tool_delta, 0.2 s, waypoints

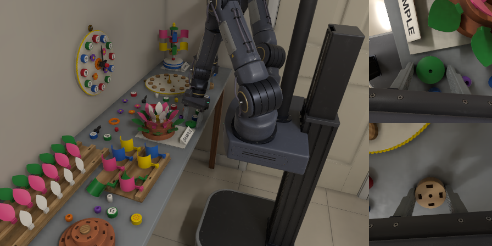R 164 664 1473, 0 100 0, 34 0 94, 53. L 57 665 1077, -14 97 -21, -82 0 57, 60. Base. Camera 680, 2 53 85, 100 -4 0

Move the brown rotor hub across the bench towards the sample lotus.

R493481470500500500490 L513500452499501500500 B501500500
